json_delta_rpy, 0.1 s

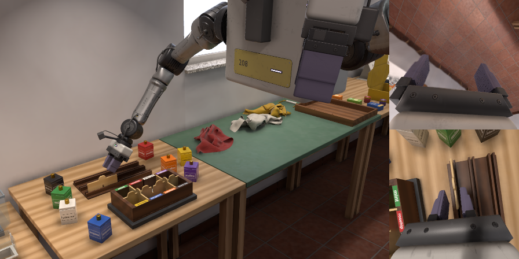R 310 -571 97, 64 4 -77, 7 -100 0, 26. L 428 419 669, 19 -2 -98, -77 -62 -13, 94. Camera 796 691 785, -54 -76 -37, -81 58 0

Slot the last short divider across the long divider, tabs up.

{"right": {"position": {"x": 2.7, "y": 0.3, "z": -8.3}, "rotation": {"roll": 0.0, "pitch": 0.0, "yaw": -0.4}}}
